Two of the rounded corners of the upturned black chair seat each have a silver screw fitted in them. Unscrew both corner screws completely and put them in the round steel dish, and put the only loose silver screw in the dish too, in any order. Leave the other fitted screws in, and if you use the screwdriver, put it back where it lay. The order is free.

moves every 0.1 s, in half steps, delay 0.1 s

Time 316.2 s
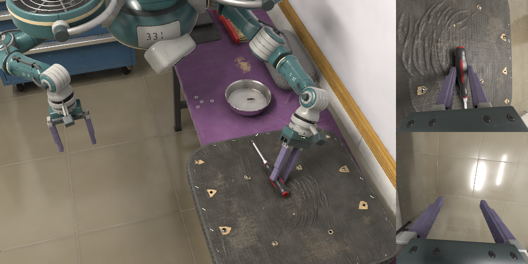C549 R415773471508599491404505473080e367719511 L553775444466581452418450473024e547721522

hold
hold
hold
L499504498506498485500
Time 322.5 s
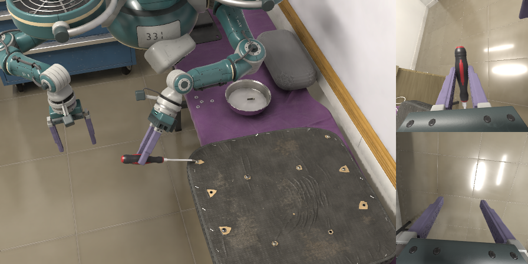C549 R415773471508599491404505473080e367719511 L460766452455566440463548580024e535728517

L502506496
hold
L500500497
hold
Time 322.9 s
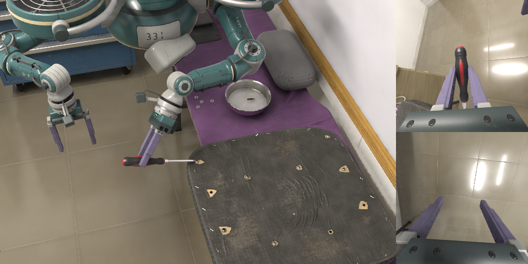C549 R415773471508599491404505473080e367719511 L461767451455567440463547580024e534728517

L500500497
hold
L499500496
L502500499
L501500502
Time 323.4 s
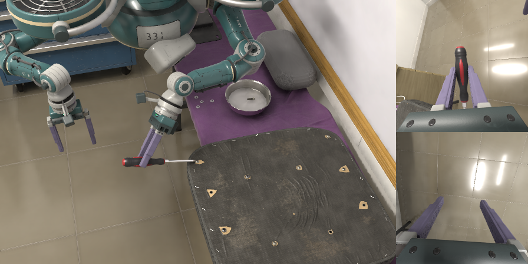C549 R415773471508599491404505473080e367719511 L461767451456567440463547580024e534728517

L502500503
L502500503
hold
hold
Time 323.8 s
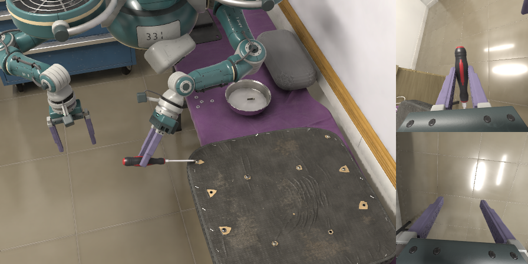C549 R415773471508599491404505473080e367719511 L461767451455566440463548580024e535729517

hold
L507500492500492500500
L509500483500484500500
L513502477500480500500
L513502477500480500500
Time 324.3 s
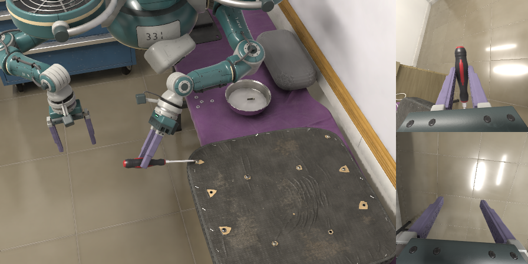C549 R415773471508599491404505473080e367719511 L462767449458566437459548578024e534729517

L514500479500480500500
L517500476500478500500
L517500476
L515500480497486500500
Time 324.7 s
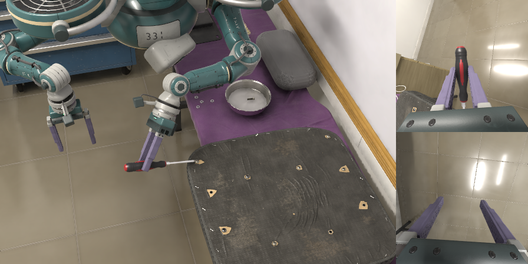C549 R415773472508599491404505473080e367719511 L462767448463567436453546575024e531729516

hold
hold
L518500475496482498500
L524500463496472498500
L531500455496466498500
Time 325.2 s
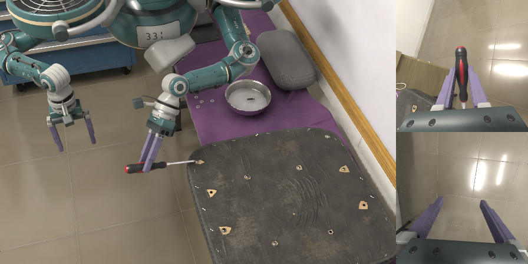C549 R415773471508599491404505473080e367719511 L463767446464567435451545574024e530729516

L532500457496466498500
L533500461496466498500
L532500464496468498500
L533500468496470498500
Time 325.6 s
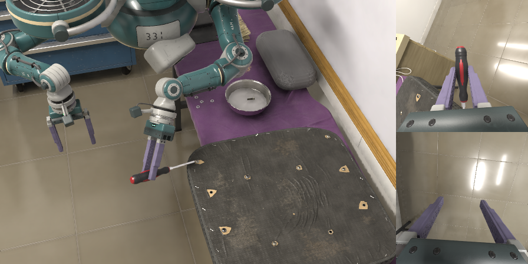C549 R415773471508599491404505473080e367719511 L467767439479567429436546562024e525729514

L530500473499474498500
L520500484499482498500
L512500493
hold
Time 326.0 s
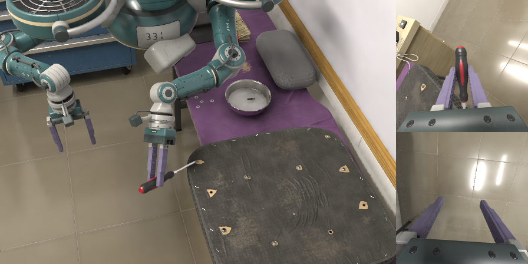C549 R415773471508599491404505473080e367719511 L472767434492567426427547549024e520729513

hold
L512486506500502500500
L524474511500504500500
L544466523500508500500
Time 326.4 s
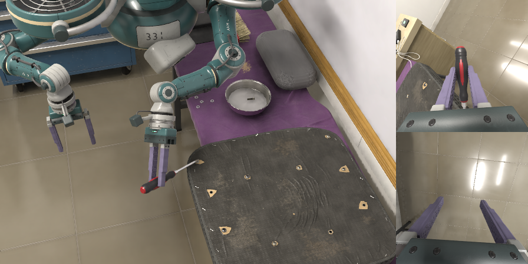C549 R415773471508599491404505473080e367719511 L473766434493566425426547549024e520729513

L561468531500512500500
L579476542500516500500
L594484548500518500500
L602492551500520500500
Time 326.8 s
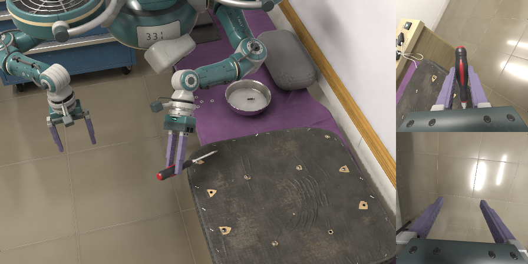C549 R415773471508599491404505473080e367719511 L486760440487566426431547554024e535727517

L604498553500520500500e606486579
L605500554501520502500e598480588
L605500554501520502500e586476595
L606500553500520503500e573474598
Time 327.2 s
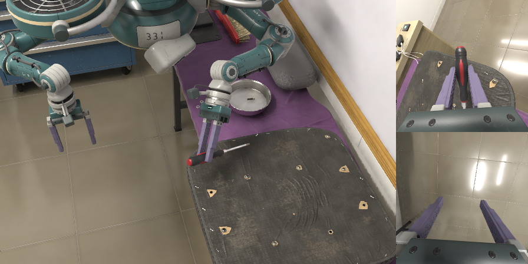C549 R415773471508599491404505473080e367719511 L506760450477566428438547563024e556725531

L606500553498520501500
L606502553500520500500
L605500554500520500500
L606500553500520500500
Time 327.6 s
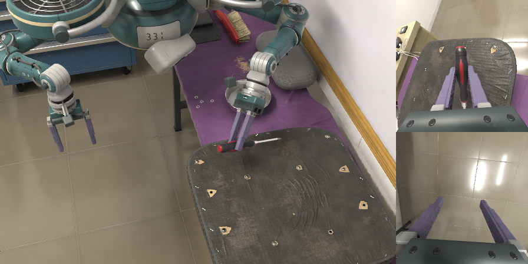C549 R415773471508599491404505473080e367720511 L523760459468565431446547570024e568720550

L605500552498520501500
L602502551500520500500
L594502550498520501500
L577506541498516501500
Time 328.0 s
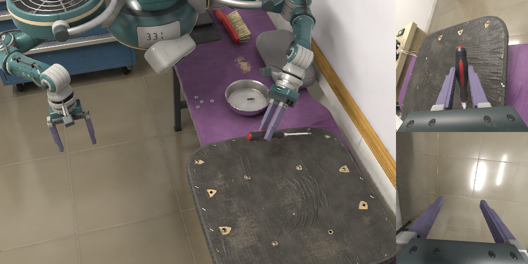C549 R415773471508599491404505473080e367720511 L546760470458565436456547577024e572717563

L559512532498512501500
L533518519500508500500
L514524512
L504518505
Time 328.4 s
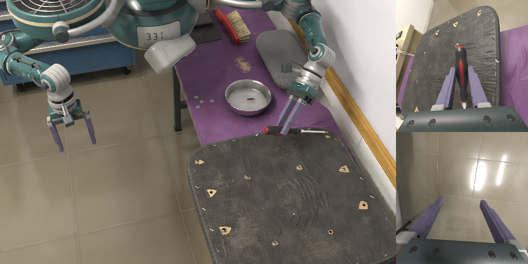C549 R415773471508599491404505473080e367720511 L556762476453564439461547579024e572717566

hold
hold
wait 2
L499504498
L499508498500502500500
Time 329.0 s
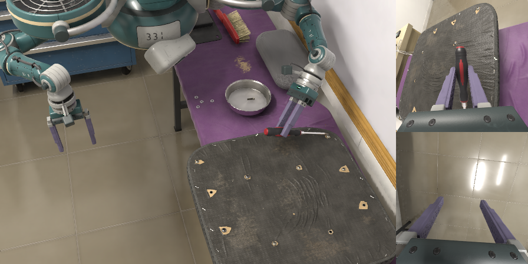C549 R415773471508599491404505473080e367720511 L557764476453564440461547580024e572718566

L499514498
L500514497
hold
L502506499
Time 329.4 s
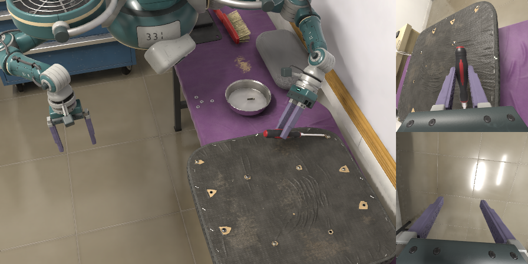C549 R415773471508599491404505473080e367720511 L556766476453565440463547580024e572719565

L502502499
hold
L500500497
hold
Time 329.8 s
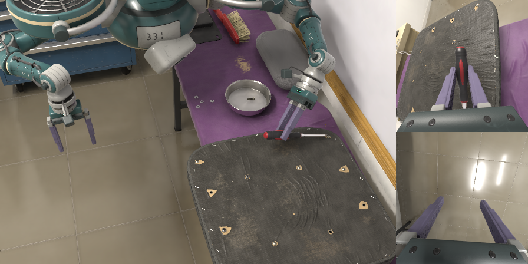C549 R415773471508599491404505473080e367720511 L557767476453565440463547580024e572719565

hold
L499500498
L500500500
L501500502
L502500503
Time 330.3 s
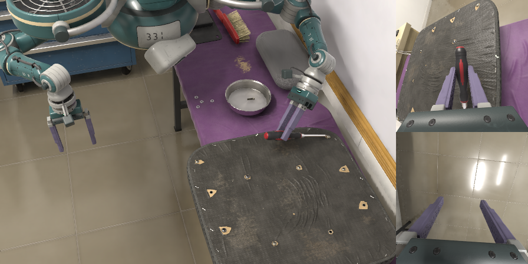C549 R415773471508599491404505473080e367720511 L557767475453565440462547580024e572719564

L502502503
L502500503
L501500502
hold
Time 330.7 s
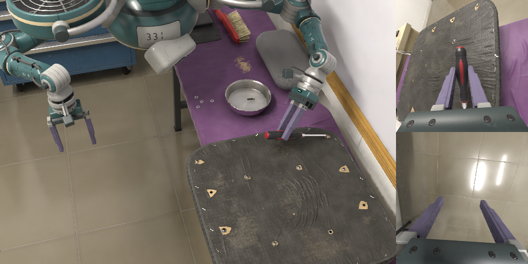C549 R415773471508599491404505473080e367720511 L558767476453565440463547580024e572719565

hold
L504502492498492501500
L508502484498484501500
L510502477501480502500
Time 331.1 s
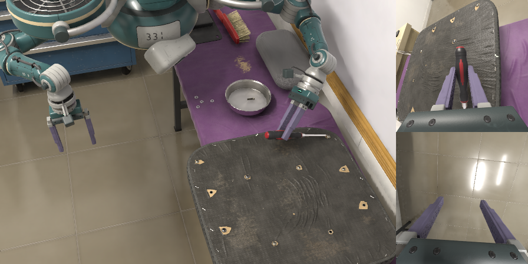C549 R415773471508599491404505473080e367720511 L558767475453564439461547579024e572719565

L511500478500480503500
L511500478500480503500
L513498477498478501500
L513498477497480500500
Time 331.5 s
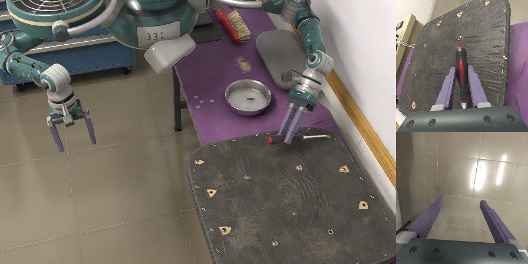C549 R415773471508599491404505473080e367720511 L559767472459565436455546576024e572719564

hold
hold
hold
L513498477496482501500
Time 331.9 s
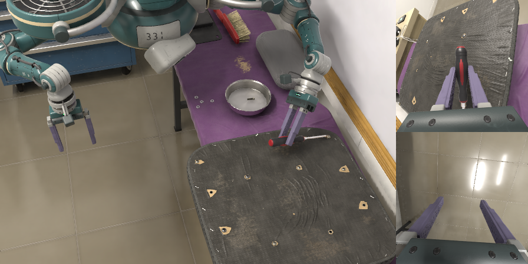C549 R415773471508599491404505473080e367720511 L559767470463565434450545573024e572719564

L521498465496472501500
L526498459496466501500
L527498460494466499500
L527498463494468499500
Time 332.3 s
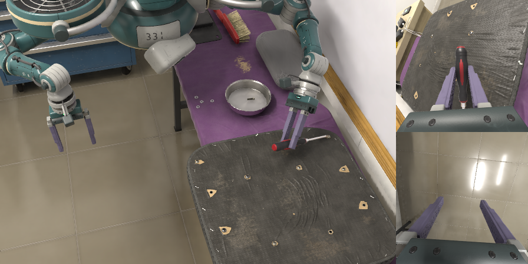C549 R415773471508599491404505473080e367720511 L561767467469566431443545569024e571719562

L529498466497470500500
L529498469497470500500
L527498473497474500500
L517498483497482500500
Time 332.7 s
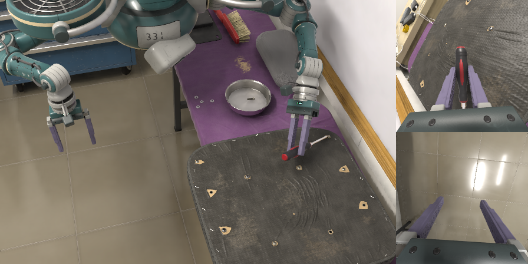C549 R415773471508599491404505473080e367720511 L567767460486565425429546553024e571719560

hold
L502500499
hold
hold
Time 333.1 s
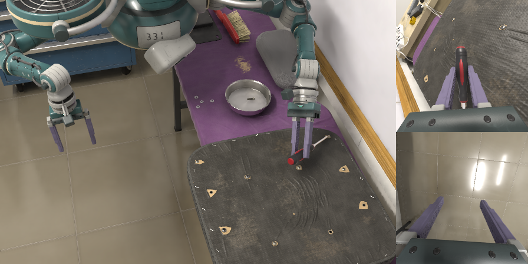C549 R415773471508599491404505473080e367720511 L569767458492564424425547547024e571719558

L499488498501498504500
L498478497502494506500e502484496
L495476494506486511500e500486490
L494484489508480517500e498490481
L490492488510474522500
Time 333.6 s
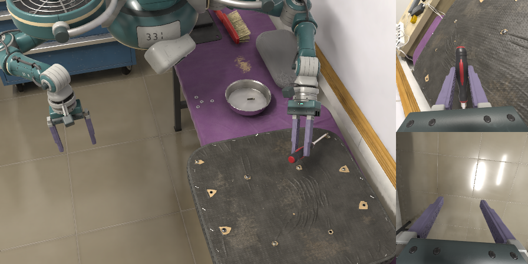C549 R415773471508599491404505473080e367720511 L569764457493565424422544545024e571717558

L490496485512470524500
L489498486513468526500
L489498483513468526500
L488500484513468526500
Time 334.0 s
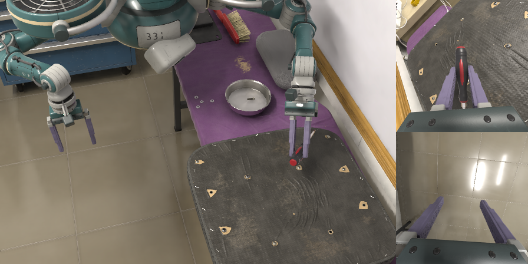C549 R415773471508599491404505473080e367719511 L567763455496570429409527532024e570717553

L488500484513468526500
L488504484511468527500
L490508485511468527500
L488514484511468527500
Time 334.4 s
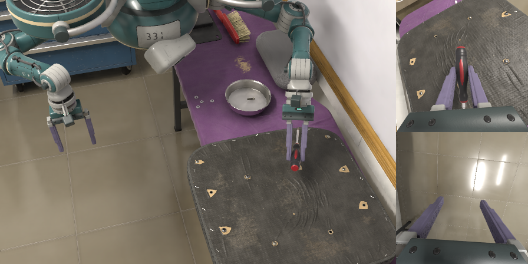C549 R415773471508599491404505473080e367719511 L564763452498575434401509513024e568717547

L488516484512468524500
L488520484513468526500
L489520486513468526500
L486520486513468526500
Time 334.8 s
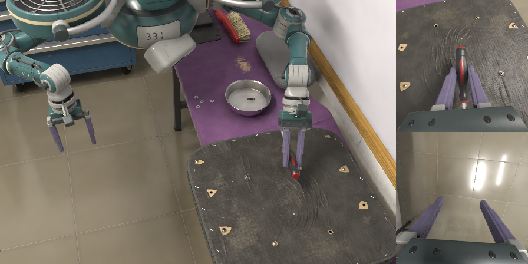C549 R415773471508599491404505473080e367719511 L562766449498580440401491492024e564717540

L487518487512470524500
L488520489511474520500
L493520491507480515500
L495522494505488509500
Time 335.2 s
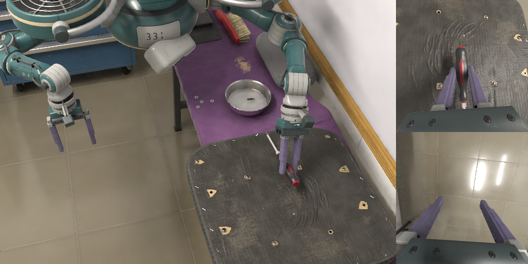C549 R415773471508599491404505473080e367719511 L559770446496584446407477471024e560718534

L498522497502494506500
L500522500
L500522500
hold
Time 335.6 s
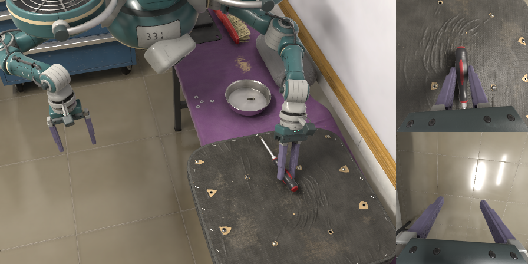C549 R415773471508599491404505473080e367719511 L559774445495585448410473465024e558720532

L500506500
hold
hold
L500500500500500500515
L500500500500500500513
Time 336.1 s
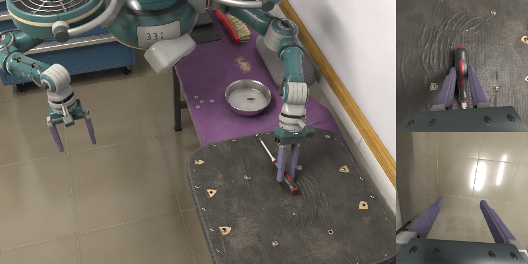C549 R415773471508599491404505473080e367719511 L559776445495585448410474466024e558721532

hold
hold
hold
hold
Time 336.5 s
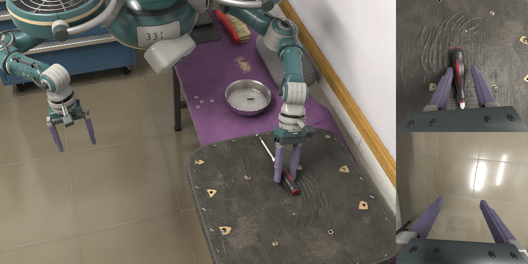C549 R415773471508599491404505473080e367719511 L558776445495585448410473466038e558721532

hold
hold
L503488510
L503474520500500500493
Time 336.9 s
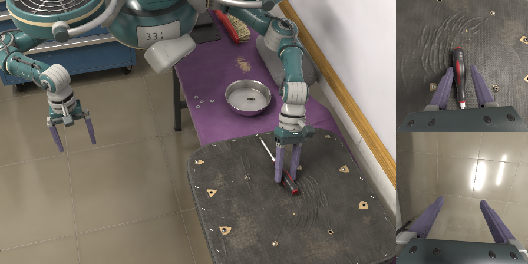C549 R415773471508599491404505473080e367719511 L558776445495585448410473466037e558721532

L500466528498500497500
L493470533495498491500
L485484545492498483500
L477492554488498476500
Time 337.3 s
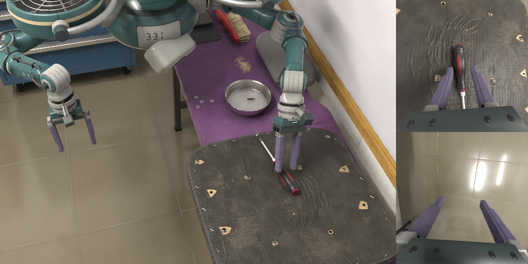C549 R415773471508599491404505473080e367719511 L558770451499584446409476465037e563719538

L472500564486498470500
L468502566485498468500
L468502566484496467500
L469502561486496470500
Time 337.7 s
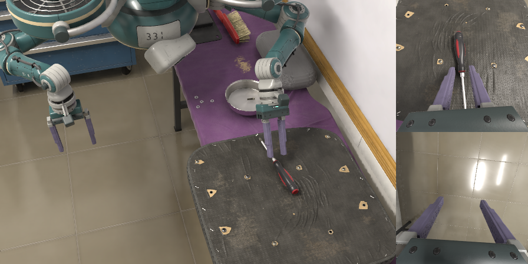C549 R415773471508599491404505473080e367719511 L553770463516577438407491465030e568719549

L477500539489498480500
hold
L500500503
hold
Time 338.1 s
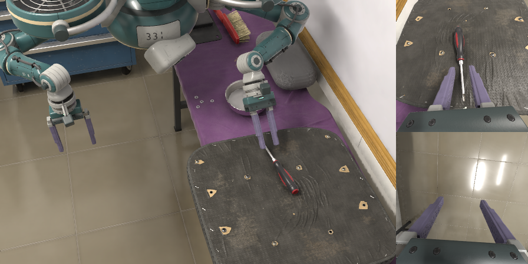C549 R415773471508599491404505473080e367719511 L550770470525570433407500464030e569721553

hold
L498518501500500500490
L500534503
L500540503e498508497
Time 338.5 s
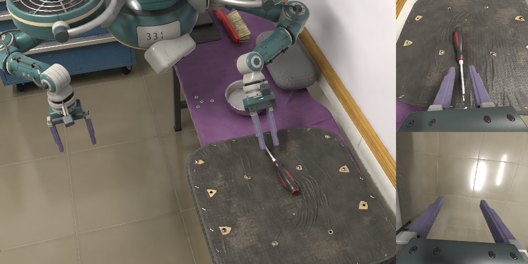C549 R415773471508599491404505473080e367719511 L550772470525570434407500464028e569721553

L501530502
L500516500
hold
hold
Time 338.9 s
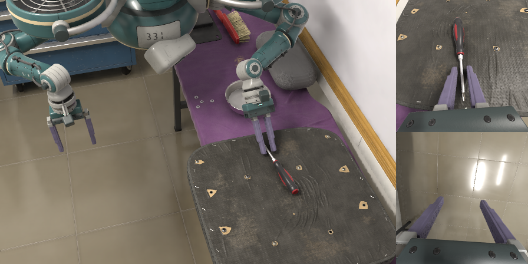C549 R415773471508599491404505473080e367720511 L550777470525570434407500464020e569722553

L501500502502498499480
hold
L500500500500500500500
hold
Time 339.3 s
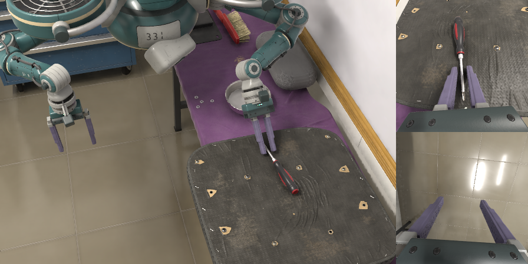C549 R415773471508599491404505473080e367720511 L550777470526571434407500464018e569722552

hold
hold
hold
hold
R541496493496500498460 L502486499
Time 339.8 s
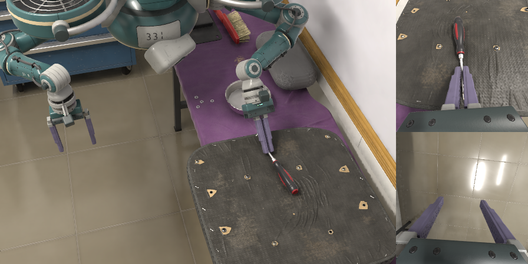C549 R415773471508599491404505473080e367720511 L550777470526571434407500464005e569722552

R581492486492498496460 L503476498
R612488483488498494460 L516470488500498500500
R613488481486498496500 L530476476499496498500
R612488483486498496500 L546486461499492498500
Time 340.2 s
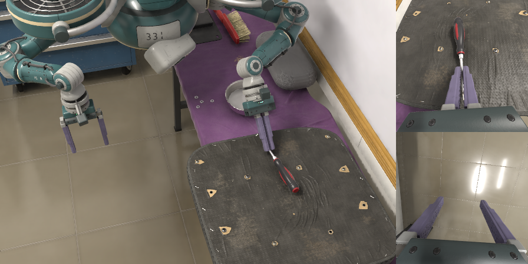C549 R427772469510599487404506472080e374724504 L551774470526571434407500464005e569721552

R610488481488498494460 L558494451497490500500
R609488482488498494468 L567498446498488501500
R610488484488498494469 L570498444498488501500
R608490485 L570498444499488498500
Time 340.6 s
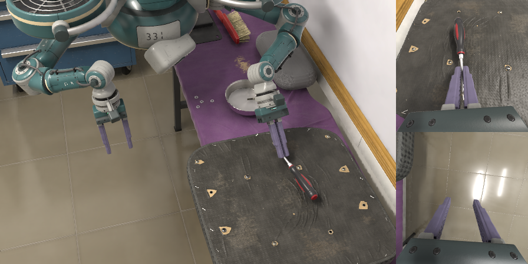C549 R448769465512597479405506470044e390728493 L561772461530571436409500458005e568721549

R608494488499500498500 L570498444499488498500
R606498492507500502500 L570498444499488498500
R607502496512502506500 L569498445499488498500
R607504499516504508500 L561502451499490498500
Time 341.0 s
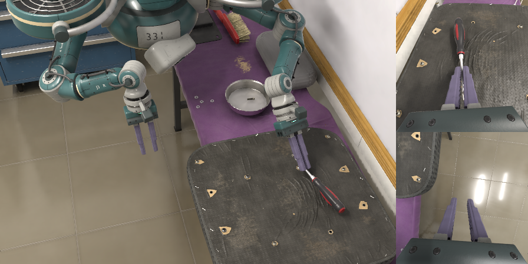C549 R469768463513597478405506470022e410728487 L574772450534571439413500451005e564721541

R605506500519504508500 L552506459499492498500
R595510501518504506500 L533510474
R585512501515502506500 L517514486
R565516502512502506500 L506520495499498498500
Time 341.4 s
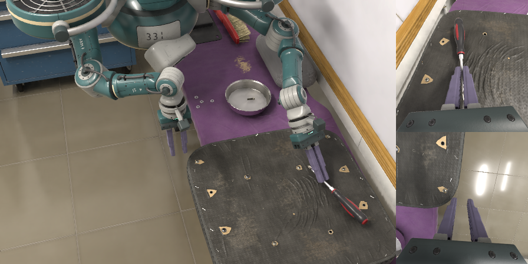C549 R489769463507599490404504473022e434723488 L584773442538571440416500446005e558722533

R548520500508502504500 L502522499
R527518499506502501500 L500516500
hold
hold
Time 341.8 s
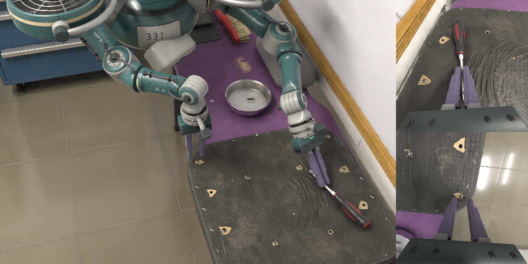C549 R499772463503600496403502474022e450717495 L585776442539570440416500445005e557724532

hold
hold
L500502500501500502514
hold
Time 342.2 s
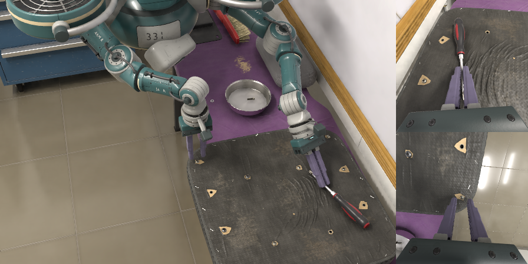C549 R499773463504600497403503474022e450717495 L585776442539570440416500445005e557724532

hold
hold
hold
hold
